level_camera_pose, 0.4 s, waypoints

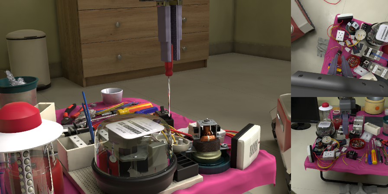R 51 125 772, 1 100 0, -77 1 -64, 15. Camera 307, -1 27 96, 100 3 0
R513531443501600500423501436015

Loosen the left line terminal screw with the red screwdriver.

R511531442501600500401501512006
